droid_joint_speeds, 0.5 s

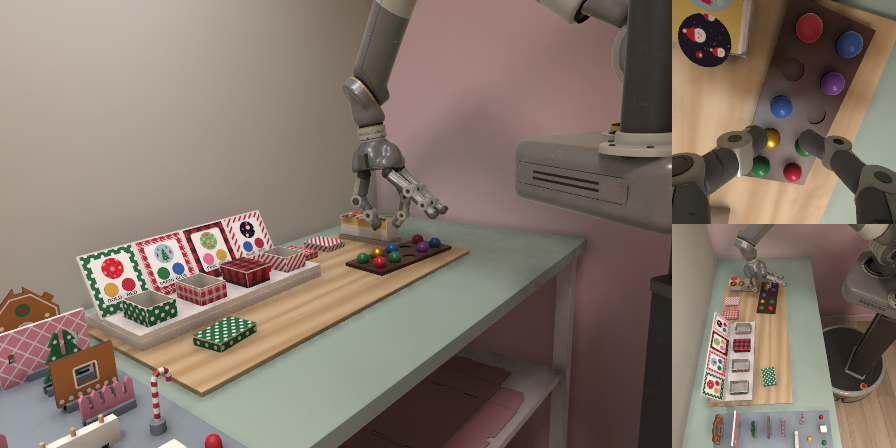R joints -38 47 -22 96 2 57 133, 569 187 94, -11 -9 -99, -75 -64 14, 27, tips 0 -27 175, 30 120 161, 0 23 177, -30 122 158. Torso joints 794. Base. Camera -497 637 371, 93 -29 -24, -31 -95 -5

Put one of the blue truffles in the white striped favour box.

[0.03, 0.07, 0.01, -0.01, 0.02, -0.04, -0.03, 0.84, 0.000, 0.003, 0.000, 0.000, 0.000, 0.000, 0.000, 0.002, 0.002, 0.000, 0.002, 0.000, 0.000, 0.000, 0.000, 0.000]
